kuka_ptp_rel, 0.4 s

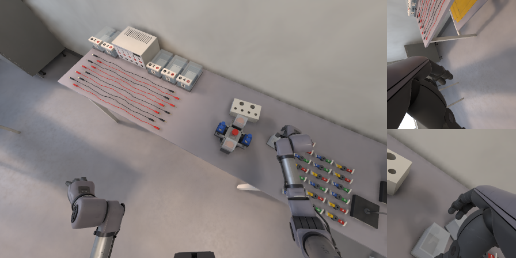R joints 0 25 84 2 -55 43, 466 -501 114, 0 1 -100, 81 -59 0, 74, tips 15 2 124, 25 91 125, 5 91 125, -11 40 66, -27 38 59. L joints -40 15 137 -35 -85 0, 189 449 262, -34 69 -63, -94 -21 27, 96, tips 15 12 123, 26 -105 124, 5 -106 125, -16 -106 122, -40 -102 103. Torso joints 649. Base. Camera 216 -2 917, 36 -1 -93, -3 -100 0

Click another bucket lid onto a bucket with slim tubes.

R: PTP_REL {A1 1.03, A2 -1.05, A3 -3.68, A4 -1.59, A5 2.26, A6 1.14}
R: GRIP(73.9)
L: PTP_REL {A1 0.06, A2 -0.01, A3 -0.01, A4 0.01, A5 -0.02, A6 -0.03}
